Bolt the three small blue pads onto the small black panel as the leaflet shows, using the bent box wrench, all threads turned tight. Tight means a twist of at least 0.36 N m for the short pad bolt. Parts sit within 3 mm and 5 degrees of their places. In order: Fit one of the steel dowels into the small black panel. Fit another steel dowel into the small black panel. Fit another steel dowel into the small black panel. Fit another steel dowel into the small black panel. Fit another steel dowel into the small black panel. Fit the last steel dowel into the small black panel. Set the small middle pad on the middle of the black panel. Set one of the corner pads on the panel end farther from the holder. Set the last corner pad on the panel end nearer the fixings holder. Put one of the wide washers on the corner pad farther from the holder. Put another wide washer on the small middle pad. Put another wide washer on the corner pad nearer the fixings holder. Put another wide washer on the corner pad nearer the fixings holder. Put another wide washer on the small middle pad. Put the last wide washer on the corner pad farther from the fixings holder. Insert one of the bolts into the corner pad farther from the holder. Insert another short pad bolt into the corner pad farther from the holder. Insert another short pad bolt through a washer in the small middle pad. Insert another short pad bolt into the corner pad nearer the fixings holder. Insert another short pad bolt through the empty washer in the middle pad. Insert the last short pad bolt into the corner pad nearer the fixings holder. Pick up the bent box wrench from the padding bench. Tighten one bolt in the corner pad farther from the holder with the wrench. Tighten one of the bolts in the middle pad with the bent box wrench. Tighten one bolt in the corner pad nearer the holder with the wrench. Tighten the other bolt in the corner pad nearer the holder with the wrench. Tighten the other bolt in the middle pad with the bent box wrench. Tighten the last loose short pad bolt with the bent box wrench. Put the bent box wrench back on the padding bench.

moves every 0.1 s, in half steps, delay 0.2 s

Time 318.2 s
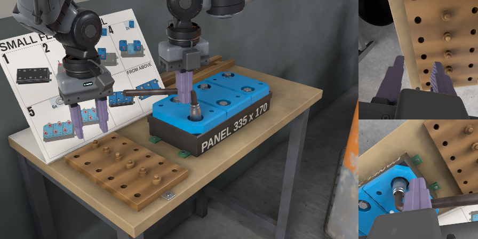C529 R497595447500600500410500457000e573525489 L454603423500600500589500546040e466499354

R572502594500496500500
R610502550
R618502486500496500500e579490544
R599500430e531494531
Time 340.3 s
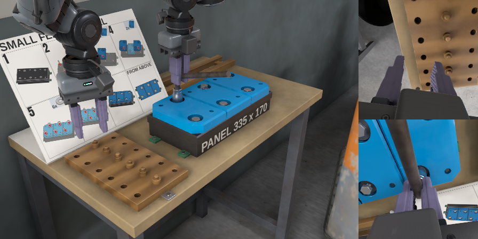C529 R499598477500600501416501445013e584525502 L454603423500600500589500546040e465499354

R496498501500544500500
R497498500500528500500
R499498501500516500500
R499498501
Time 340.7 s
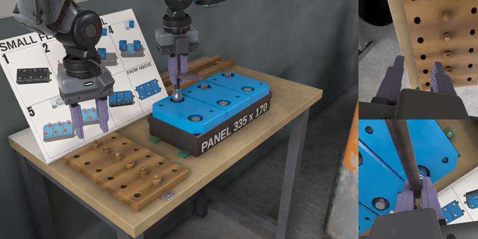C529 R498598477500600500403500475013e584525499 L454603423500600500589500546040e466499354

hold
hold
R499498501500498500500
R499496501500492500500
R500484500501492499500
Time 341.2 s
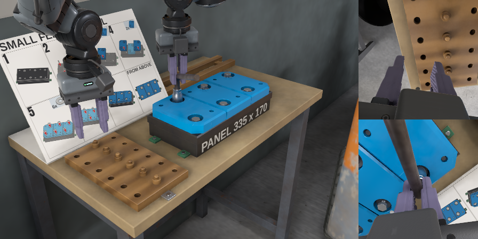C529 R498598477500600499403500475013e584525499 L454603423500600500589500546040e466499354

R504472504501498501500
R526476525498508507500
R554482546497516511500
R576486563497524514500
